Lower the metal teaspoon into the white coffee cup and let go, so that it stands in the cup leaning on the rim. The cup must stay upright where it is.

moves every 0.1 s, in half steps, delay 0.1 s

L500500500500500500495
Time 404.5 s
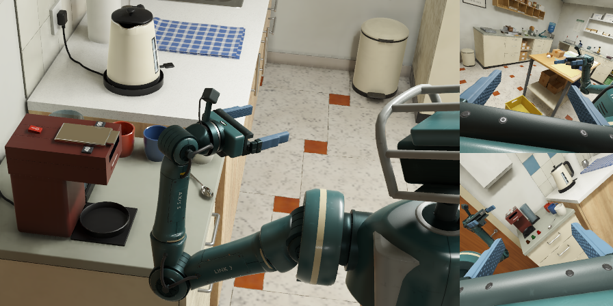C535 R626728598409509540540540582110e711785553 L533710578581510557558499418110e487780537

L496508509494498501500
L488520521484494504489
L478540540473486508500
L468558559461478511487
L461570572454474513500
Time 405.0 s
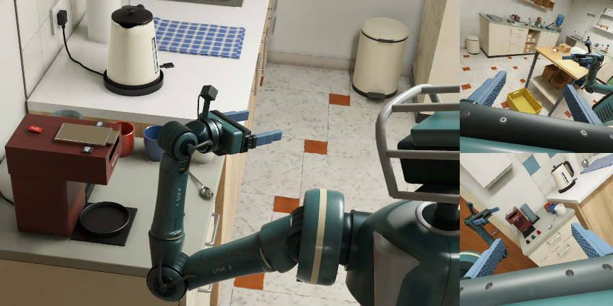C535 R626728598409509540540540582110e711785553 L530716584577522561563491423090e486778535

L458572575452470513486
L458576575452466513500
L458576577454462515486
L456578578454460515500
L456578578456458514486
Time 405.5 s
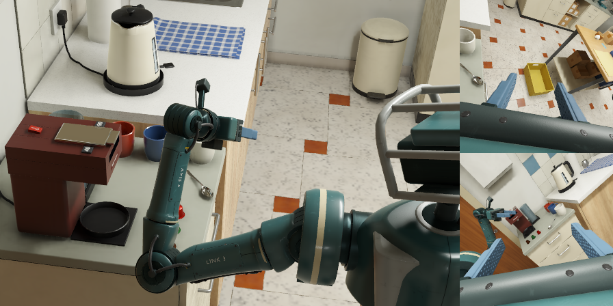C535 R626728598409509540540540582110e711785553 L519735604553556563584473453060e481770530

L458578577460456515500
L460578575465454516486
L460578575467452516500
L460580575469450517490
L460580575471448519500
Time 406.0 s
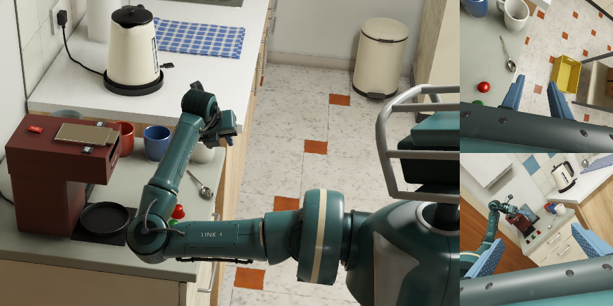C535 R626728598409509540540540582110e711785553 L508758626516584552598478505030e476747535

L460582575474448520500
L460584575478452519500e524388577
L461584572481460517500
L466584567486472509500
L467580561491484504500
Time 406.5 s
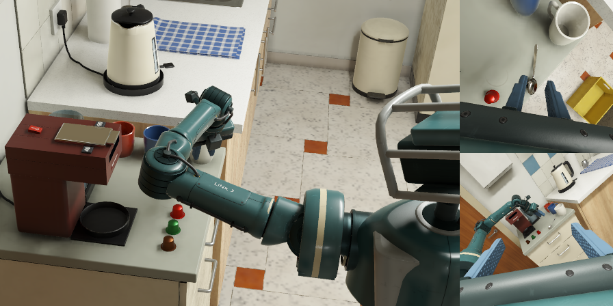C535 R626728598409509540540540582110e711785553 L498779645486593534590498544031e483722555

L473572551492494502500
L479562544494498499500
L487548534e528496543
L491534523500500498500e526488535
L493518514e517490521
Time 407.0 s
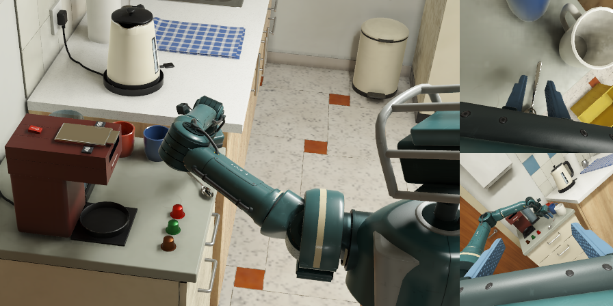C535 R626728598409509540540540582110e711785553 L493794656485594529588500547031e492719569

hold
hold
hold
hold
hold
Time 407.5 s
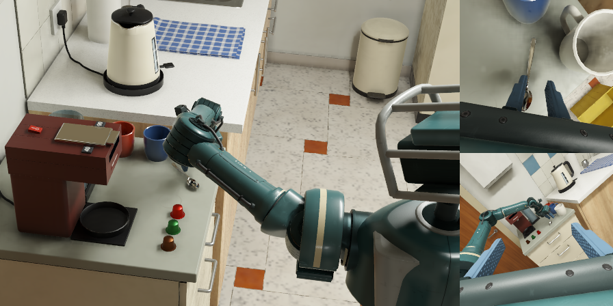C535 R626728598409509540540540582110e711785553 L493795657485594529589500546031e492719570

hold
hold
L488502509493498497497
L471508517488498494493
L461516525484498491500e539516553
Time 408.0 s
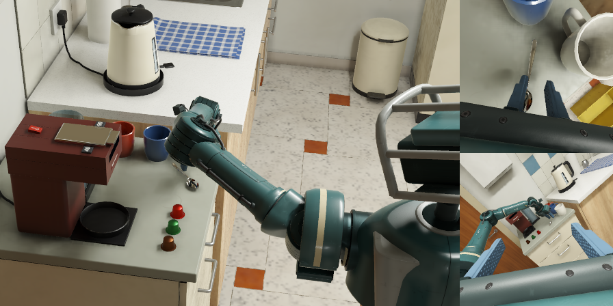C535 R626728598409509540540540582110e711785553 L490796658486596525588500547024e494720573

L459526526484496491500e558514567
L476528522488498494500e563506561
L489522513e548498540
L495510503e525494521
L496502501e510496508
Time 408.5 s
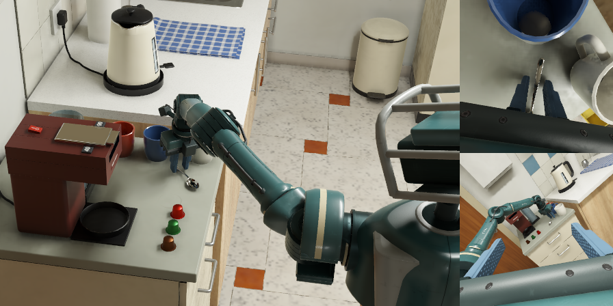C535 R626728598409509540540540582110e711785553 L485801663491598517588500548024e507721585

hold
hold
hold
L500504500502498500500
L500506500e505496503
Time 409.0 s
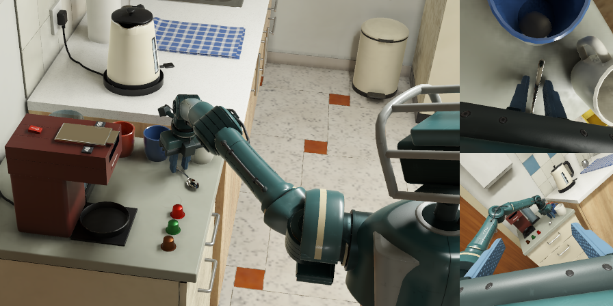C535 R626728598409509540540540582110e711785553 L485801663491598517588500548024e507721585

L500508498e512494509
L500508500e519494512
L500510500e522496514
L500508500e524494515
L500500500e495502497
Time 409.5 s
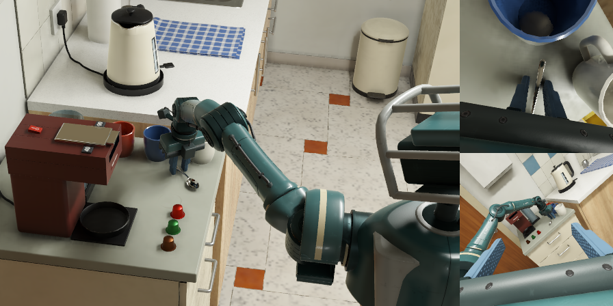C535 R626728598409509540540540582110e711785553 L485803663491598518587499549023e510720587

hold
hold
hold
L502502502
hold
hold
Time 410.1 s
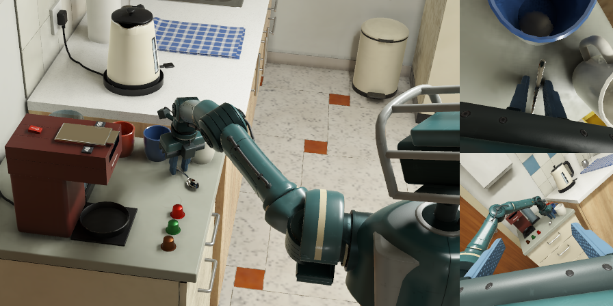C535 R626728598409509540540540582110e711786553 L485803663491598518587500549023e510720587

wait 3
L502502500500500500496
hold
hold
L498502500500500500496
hold
L498502498500500500496
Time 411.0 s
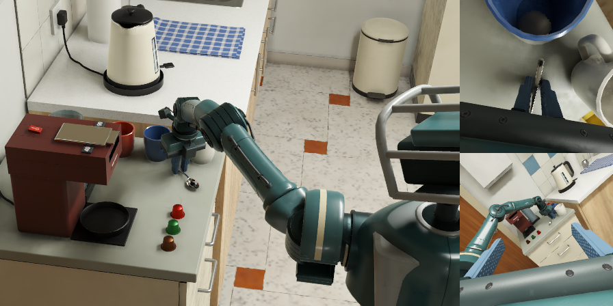C535 R626728598409509540540540582110e711786553 L485803663491598518587499549016e510720587

hold
L498502498498500500497
hold
L500502502500500500497
hold
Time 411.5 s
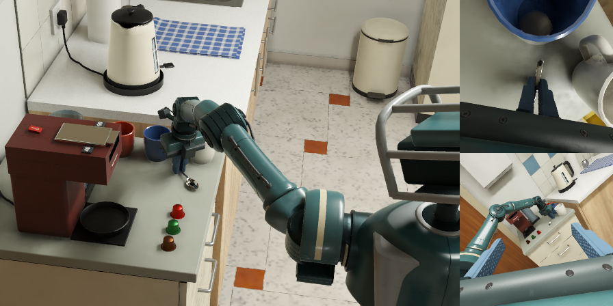C535 R626728598409509540540540582110e711786553 L485803663491598517587500549008e510720587

hold
L500496500
L500480500505500503500
L498456502512498508500
L498426502523498513500e483426455
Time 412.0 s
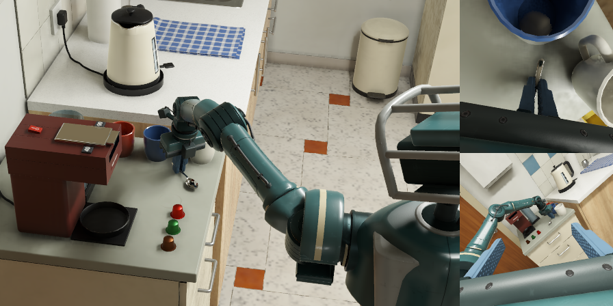C535 R626728598409509540540540582110e711786553 L485802663490598518587500549007e510719586

L501406504533498519500e476416438
L504398509540496524500e483416436
L507400521543496525500e508426453
L509408539543496527500e534438480
L509422549541496528500e550454503
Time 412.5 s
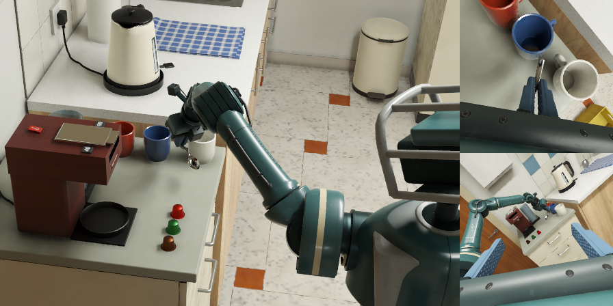C535 R626728598409509540540540583110e711786553 L485776666471582549585500552007e509696573

L515438556539496526500e542478515
L515454558536496523500e523502519
L516464560536496523500e505520523
L516470560537496526500e492536527
L518476553539496528500e481550525
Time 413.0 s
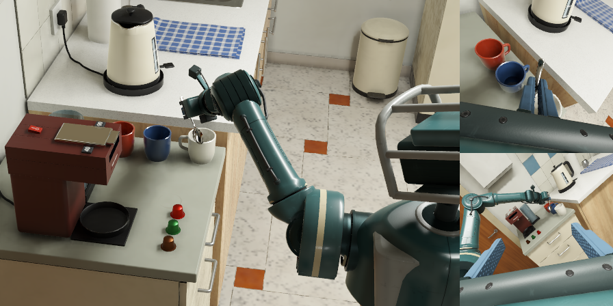C535 R626728598409509540540540582110e711785553 L488763678455557569584500555007e515694576

L520480541541496528500e474558522
L518482525538496524500e475554516
L514484509529498520500e482540510
L509490502519500512500
hold
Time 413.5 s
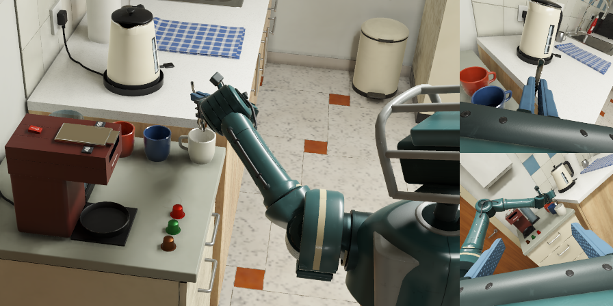C535 R626728598409509540540540582110e711786553 L493758687444521580582500558007e510707581

L502500500502500502500
hold
hold
L498514498
L500530498
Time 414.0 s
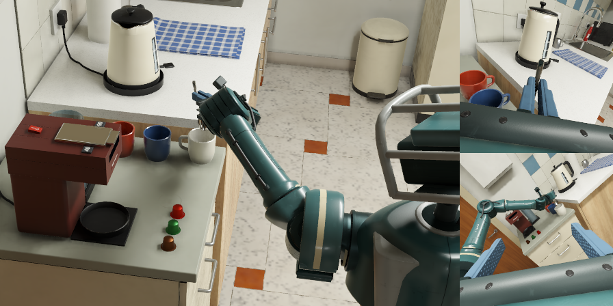C535 R626728598409509540540540582110e711786553 L494758687443517581582499558007e510708582

L499548496
L501558494
L500564492
L503562493
L503550495
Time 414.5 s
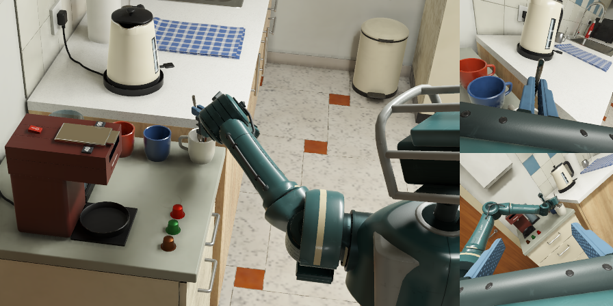C535 R626728598409509540540540582110e711786553 L494772686443517581582499558007e510716586

L503538495
L502524498
L500516498
hold
hold
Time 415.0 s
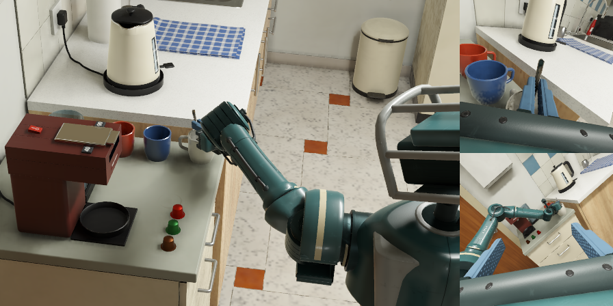C535 R626728598409509540540540582110e711786553 L494779685443516581582499558007e511720587

L500502500
hold
L500502500498500500525
hold
L503500495500500500527
L508492490
L514480480498500498515
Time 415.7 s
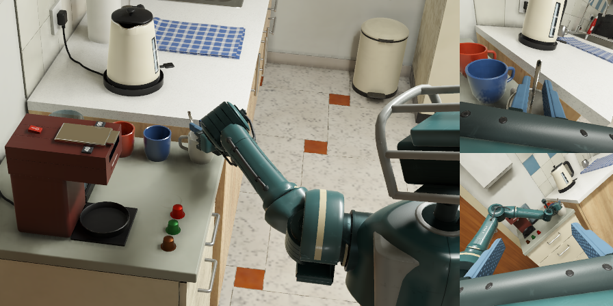C535 R626728598409509540540540582110e711786553 L495780685443517581582500558026e511720587

L522470470495500497500e494460481
L525460466488498491508
L527452467478498483500
L525446468468500477508e477438446
L524446470463500474500e473450445
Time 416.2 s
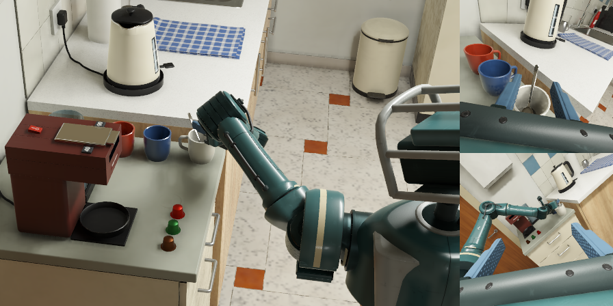C535 R626728598409509539540540582110e711786553 L500771677444528578581500558049e508709581

L523452474466500475503e482462455
L518464481475502481500e489476470
L510480490485502487500e490492482
L503492495e492500494
Le498502500
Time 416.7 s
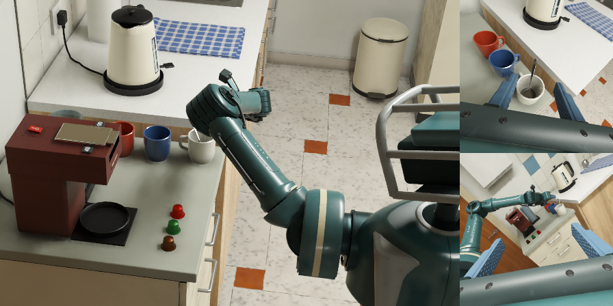C535 R626728598409509540540540582110e711786553 L505761671453556568582500557060e503700571

hold
hold
hold
hold
hold
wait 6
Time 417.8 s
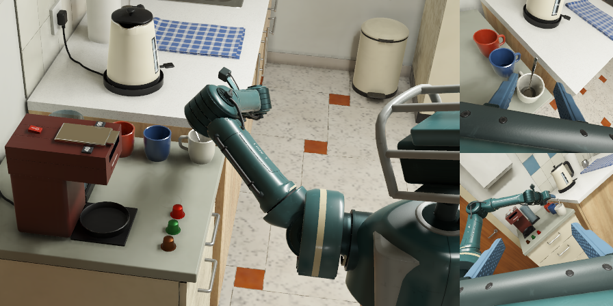C535 R626728598409509540540540582110e711785553 L505761671453557567582500558060e503700570

hold
hold
hold
hold
hold
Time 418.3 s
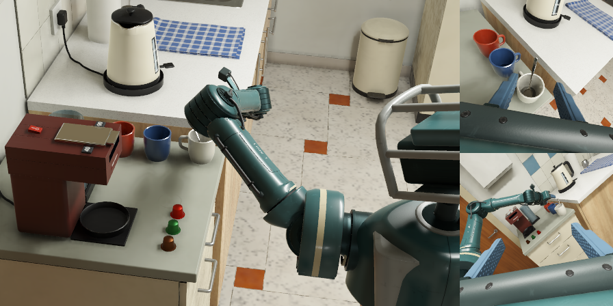C535 R626728598409509540540540582110e711785553 L505761671453557567582500558060e503700570

done
